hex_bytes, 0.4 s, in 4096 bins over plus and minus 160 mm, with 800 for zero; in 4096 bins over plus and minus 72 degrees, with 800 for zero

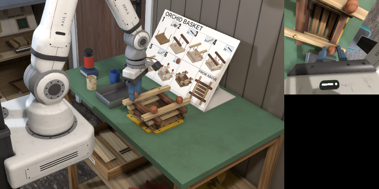R -2 736 1192, 0 100 0, -47 0 -88, 34. Base. Camera 828, 2 53 85, 100 -3 0

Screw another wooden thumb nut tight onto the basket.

7F68007F980080A283B12800800800
